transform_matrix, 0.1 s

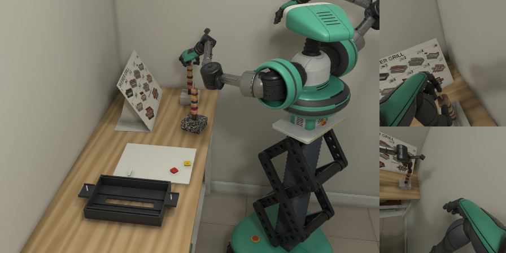R 331 -239 476, 0 0 -100, 100 0 0, 96, tips 15 -12 123, 21 106 124, 4 106 125, -13 107 122, -28 104 102. L 699 58 227, 24 -28 -93, -77 -64 -1, 18, tips 17 -24 107, 17 -70 108, 6 -43 74, -10 -40 66, -22 -39 60. Base. Camera -817 1378 1182, 63 -54 -56, -66 -75 -1
right matrix: -0.001 1.000 0.000 0.331 1.000 0.001 0.004 -0.239 0.004 0.000 -1.000 0.476; gripper: 0.096; thumb: 0.015 -0.012 0.123; index: 0.021 0.106 0.124; middle: 0.004 0.106 0.125; ring: -0.013 0.107 0.122; little: -0.028 0.104 0.102
left matrix: 0.593 -0.768 0.244 0.699 -0.714 -0.641 -0.282 0.058 0.372 -0.007 -0.928 0.227; gripper: 0.018; thumb: 0.017 -0.024 0.107; index: 0.017 -0.070 0.108; middle: 0.006 -0.043 0.074; ring: -0.010 -0.040 0.066; little: -0.022 -0.039 0.060
base: 0.000 0.000 0.000

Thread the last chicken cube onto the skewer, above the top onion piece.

left matrix: 0.592 -0.768 0.244 0.683 -0.714 -0.641 -0.282 0.071 0.373 -0.007 -0.928 0.232; gripper: 0.033; thumb: 0.015 -0.013 0.110; index: 0.015 -0.080 0.111; middle: 0.006 -0.043 0.073; little: -0.021 -0.039 0.060
